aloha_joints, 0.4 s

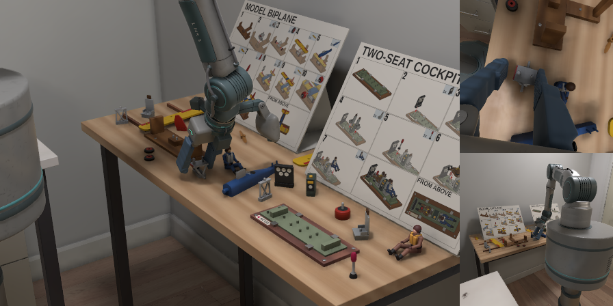R joints 40 67 96 51 40 26, 492 -225 30, 20 49 -85, 92 -38 -1, 50. Torso joints 337. Base. Camera -646 -1339 726, 68 62 -39, 66 -75 -4
[0.699, 1.161, 1.683, 0.896, 0.703, 0.453, 0.56, 0.337, 0.000, 0.000, 0.000]

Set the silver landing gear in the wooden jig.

[0.696, 1.170, 1.685, 0.910, 0.693, 0.439, 0.56, 0.337, 0.000, 0.000, 0.000]
